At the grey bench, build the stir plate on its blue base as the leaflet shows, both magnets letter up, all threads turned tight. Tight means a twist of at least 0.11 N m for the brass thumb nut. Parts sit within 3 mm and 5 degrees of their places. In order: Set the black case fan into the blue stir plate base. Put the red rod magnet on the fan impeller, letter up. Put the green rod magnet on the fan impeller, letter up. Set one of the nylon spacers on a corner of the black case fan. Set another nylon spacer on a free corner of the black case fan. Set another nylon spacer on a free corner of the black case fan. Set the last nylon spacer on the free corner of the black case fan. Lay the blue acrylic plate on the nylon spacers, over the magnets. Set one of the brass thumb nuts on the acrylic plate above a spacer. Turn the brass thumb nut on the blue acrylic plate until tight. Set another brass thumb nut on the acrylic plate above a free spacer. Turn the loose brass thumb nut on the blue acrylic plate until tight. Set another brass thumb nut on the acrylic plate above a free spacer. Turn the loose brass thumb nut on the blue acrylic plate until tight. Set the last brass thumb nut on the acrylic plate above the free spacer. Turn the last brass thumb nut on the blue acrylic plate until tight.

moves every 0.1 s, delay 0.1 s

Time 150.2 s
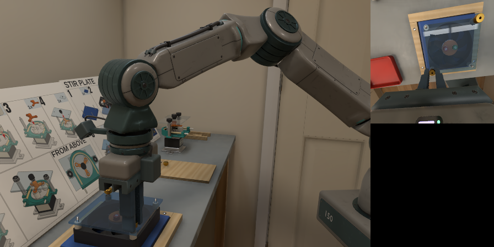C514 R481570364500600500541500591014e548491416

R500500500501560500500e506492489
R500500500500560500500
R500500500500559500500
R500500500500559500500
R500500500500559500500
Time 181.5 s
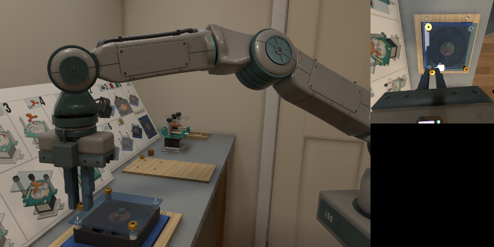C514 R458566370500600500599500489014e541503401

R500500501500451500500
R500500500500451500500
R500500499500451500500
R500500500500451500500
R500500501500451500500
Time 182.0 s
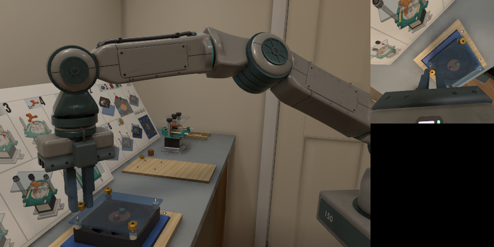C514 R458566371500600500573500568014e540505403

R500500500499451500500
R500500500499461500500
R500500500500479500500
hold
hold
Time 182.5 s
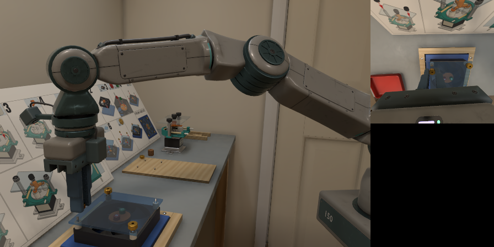C514 R458566371500600500520500598014e539506405

hold
R498503501
R495506501
R495509501
R497508501
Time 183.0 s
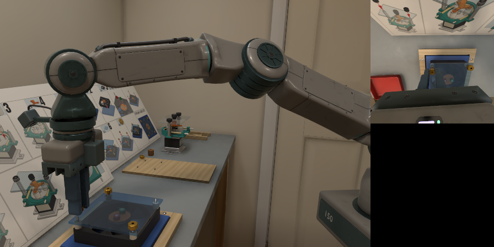C514 R457568371500600500520500598014e538508404

R499506501
R499505500500504500500
R500503500500523500500
R500502499500544500500
R499502499500557500500e501498498
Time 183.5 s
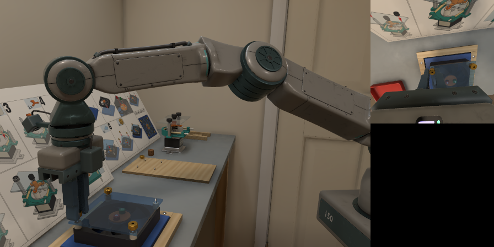C514 R456570371500600500539500592014e538509404

R499502499500560500500
R499502500500560500500
R499502500500560500500
R499502500500560500500
R499502500501560500500
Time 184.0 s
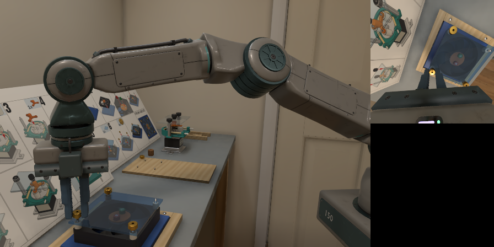C514 R456570371500600500599500513014e538507402

R499502500501560500500
R500502501500560500500
R500502501500560500500
R500502501500560499500
R500502501500559499500
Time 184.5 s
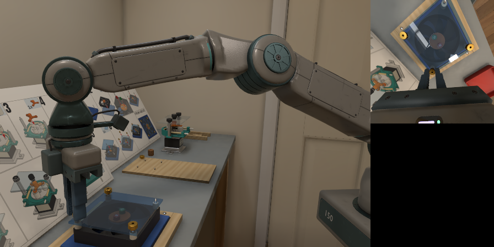C514 R456570371499600500560500420014e540506398

R500502501500559499500
R500502501500560500500
R501502501500560500500e500499496
R501502501500560499500
R501502501500560499500
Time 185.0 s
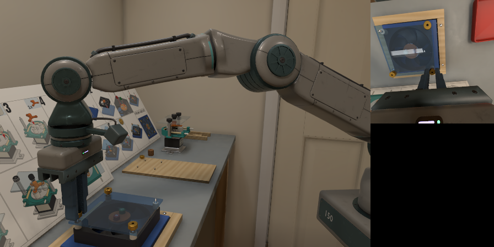C514 R456570371499600500462500407014e540505395

R501502501501560499500
R501502500501560500500
R501502500500560500500
R501502500500560500500
R501502500500560499500
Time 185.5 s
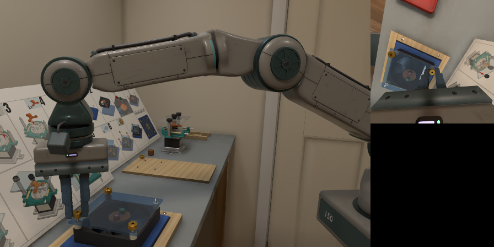C514 R456570371500600500401500487014e541505392

R501502500500560499500
R501502500500560499500
R501502500501556500500
R500502500501537500500
R500502500500515500510
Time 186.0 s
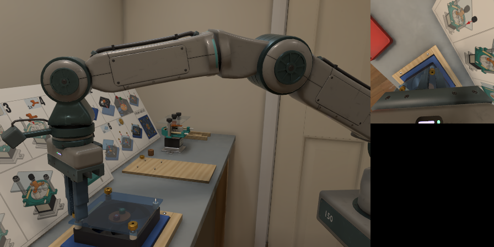C514 R456570371499600500435500576014e542504388

hold
hold
hold
R500499500500496500500
R500500500500477500500
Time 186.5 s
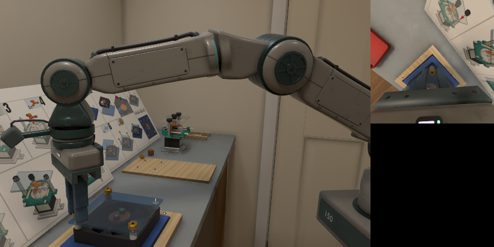C514 R456570371500600500439500580024e543504387

R500500500500456500500
R500500500500443500500
R500499500500441500500
R500500500500441500500
R500500500500441500500e497500511
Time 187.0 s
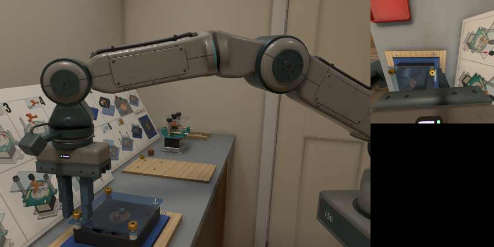C514 R456570371500600500401500510024e542504389

R500500500500440500500
R500499501500440500500
R501500500500441500500
R501500499500441500500
R500499500500441500500
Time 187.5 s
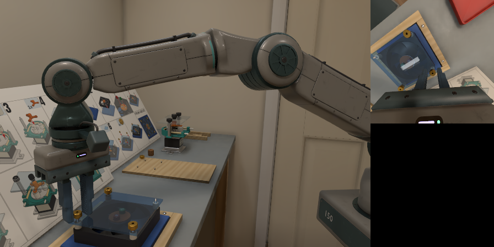C514 R456570371500600500441500419024e541504394

R500499500500440500500
R500500500500440500500
R500500500500441500500
R500500500500441500500
R500500500500441500500
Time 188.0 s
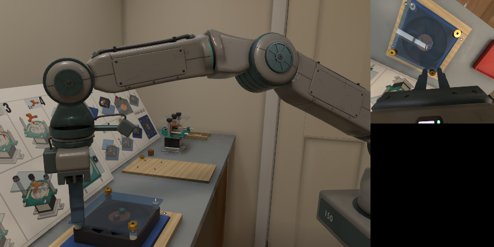C514 R456570371500600500541500409024e540505397

R500500500500441500500
R499500500500441500500
R500500500500440500500
R500500500500440500500
R500500499500441500500
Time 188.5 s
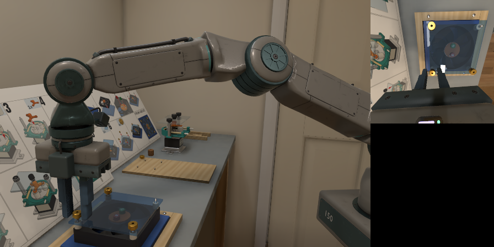C514 R456570371500600500599500490024e539506400

R500499500500441500500
R500500501500441500500
R500500500500440500500e496506508
R500500499500440500500
R500500500500445500500
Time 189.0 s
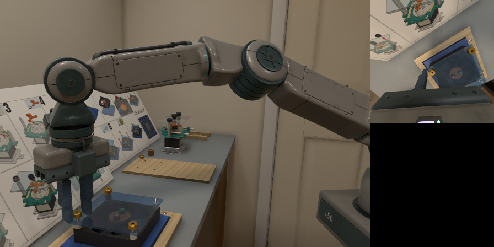C514 R456570371500600500559500581024e538508403

R500499500500464500500
R500500500
hold
R500500500500500500500
R500500500
hold
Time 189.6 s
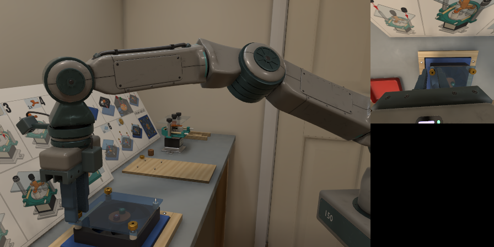C514 R456570371500600500520500598024e537510405

hold
hold
R500500501500500500475
hold
hold
hold
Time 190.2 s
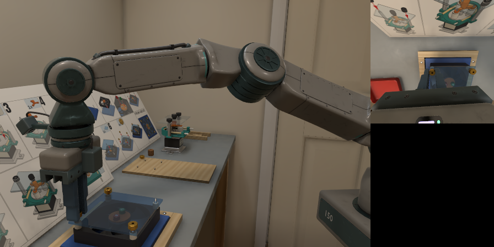C514 R456570371500600500520500598014e537510405

R500500501500504500500
R500500500500523500500
R500500500500545500500
R500500500500557500500
R500500500500559500500
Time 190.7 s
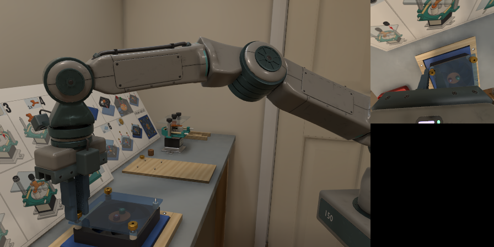C514 R456570371500600500558500582014e537509404

R500500500500559500500
R500500501500559500500
R500500501500559500500
R500500501500559500500
R500500501501560500500
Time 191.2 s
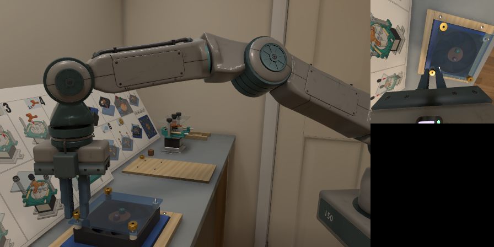C514 R456570371500600500600500492014e539507401

R500500501501560500500e501500495
R500500501500559500500
R500500501500559500500
R500500500500560500500
R501500500500560499500
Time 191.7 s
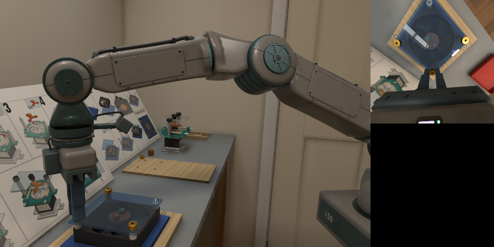C514 R456570371500600500543500410014e540506398

R501500500500559499500
R501501500500559499500
R501501500501559500500
R501501501501560500500
R501501501500560500500
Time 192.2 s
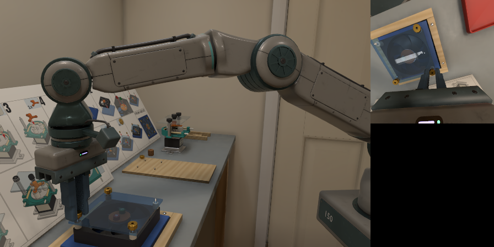C514 R456570371500600500443500418014e541505394

R501501501500559499500
R501501500500559499500
R500501500500559499500
R500501500501559500500
R500501500501559500500
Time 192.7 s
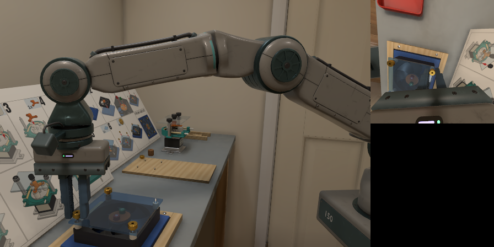C514 R456570371500600499400500508014e541505390

R500501501501560500500
R500501501500556500500e501499497
R500501501500536500500
R500501500500515500510
R500501500500503500509
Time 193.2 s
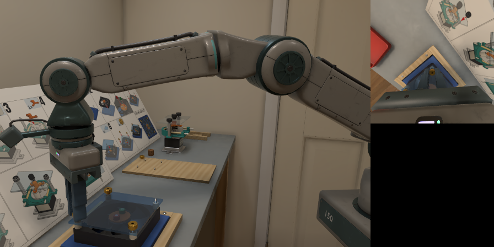C514 R456570371500600500439500579014e542505388

hold
hold
R501499500500496500500
R500499500500476500500
R500499500500455500500
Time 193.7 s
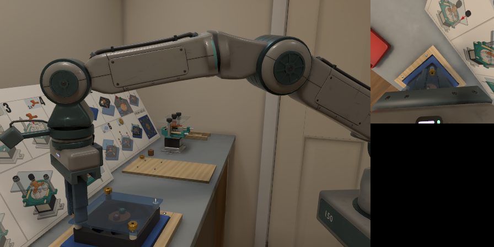C514 R456570371500600500437500577023e542504388

R500500500500443500500
R500500501500441500500
R500500500500441500500
R500500500500441500500
R500500500500440500500
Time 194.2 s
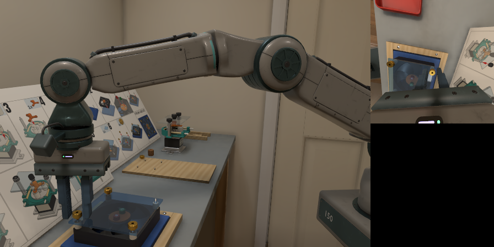C514 R456570371500600500401500489023e541505391

R500499500500440500500
R500500501500441500500
R500500500500441500500
R501500500500441500500
R500500500500441500500
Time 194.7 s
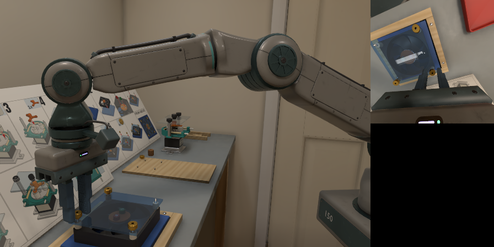C514 R456570371500600500460500409023e541505394

R500500500500440500500
R500500500500440500500
R500499500500441500500
R500499500500441500500
R500500500500441500500e496504509
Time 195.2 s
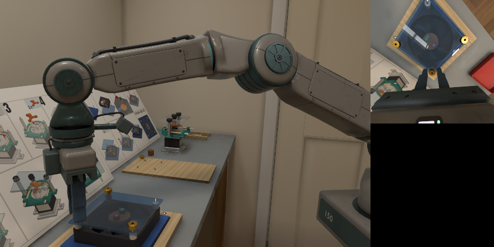C514 R456570371499600500559500419023e540505398

R500501501500441500500
R500500500500441500500
R500500500500440500500
R500499500500440500500
R500500501500441500500
